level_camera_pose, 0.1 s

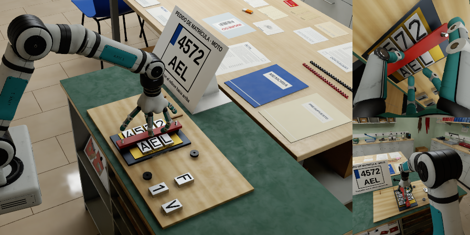R -68 1051 1285, 1 100 1, 48 0 -88, 58, tips 0 -38 146, 103 -33 137, 22 29 146, -22 30 147, -104 -34 137. Base. Camera 1990, 1 62 79, 100 -1 0
R483763571501600501548500412058t500500500i500500500m500500500r500500500l500500500 B500500500

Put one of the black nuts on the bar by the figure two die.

R484760571500600501548500412060i507497494m501501500l492497493
